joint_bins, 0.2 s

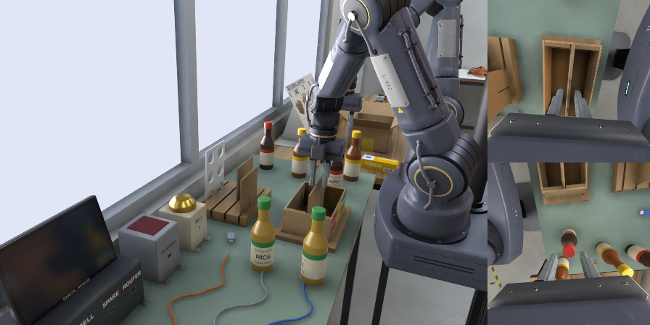R joints -4 8 12 124 -25 58 -58, 329 -176 200, 0 0 -100, 100 0 0, 44. L joints -15 30 18 123 -37 46 -28, 330 63 128, 0 0 -100, -100 1 0, 22. Torso joints 524. Base. Camera 134 1017 555, 37 -85 -37, -92 -40 2

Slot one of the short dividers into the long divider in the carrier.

128 128 128 128 128 128 128 101 133 120 133 117 138 144 114 51 128 128 128 128
